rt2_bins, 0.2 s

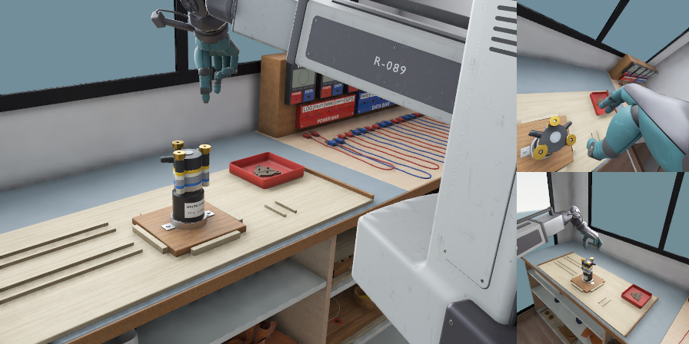R 633 275 310, 0 -1 -100, 90 -43 0, 59, tips 15 11 122, 24 85 123, 6 85 123, -9 32 78, -18 32 70. Base. Camera -399 533 572, 87 -31 -38, -32 -95 3

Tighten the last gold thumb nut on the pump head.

1 128 128 128 128 128 128 91 128 128 128 128 128 128 128 128 128 128 128 128 128 128 128 128 128 128
